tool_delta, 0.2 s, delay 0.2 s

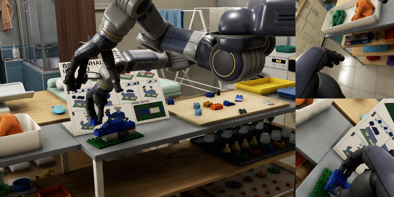R -191 386 1246, 1 100 0, -61 0 79, 26, tips 15 26 124, 24 67 125, 6 67 125, -10 43 56, -22 42 51. L -131 196 889, 0 100 0, 92 0 -39, 96, tips 15 12 123, 21 -106 124, 4 -106 125, -13 -107 122, -28 -104 102. Base. Camera 487, -1 25 97, 100 3 0

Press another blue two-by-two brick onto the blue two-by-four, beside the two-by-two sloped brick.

R500501502500501500485t503524492i498488496m500488495r500500500l500500500 L501500500 B500500500
